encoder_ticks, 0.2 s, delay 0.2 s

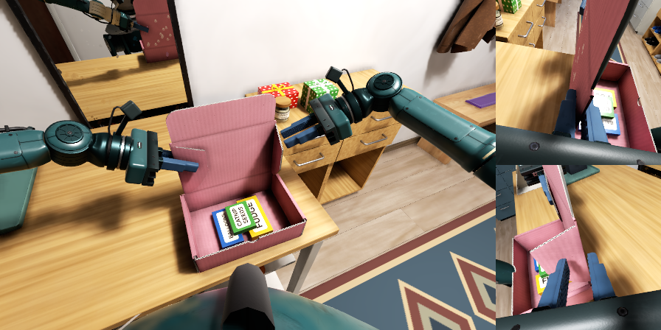R joints 65 40 -63 76 126 -71 107, 527 -92 987, -10 87 -48, 99 11 1, 25. L joints 93 63 -111 112 143 -25 112, 462 120 967, 26 -84 -48, -96 -29 0, 8. Torso joints 384. Base. Head 0 45. Camera 111 0 1314, 71 0 -71, 0 -100 0
2792,2498,1335,2916,3486,1235,3268,25,3102,2767,787,3318,3677,1768,3317,8,384,0,0,2048,2048,2560

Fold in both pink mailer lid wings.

2983,2395,1288,2727,3406,1036,3285,0,3146,2773,731,3358,3628,1846,3395,4,384,0,0,2048,2047,2560
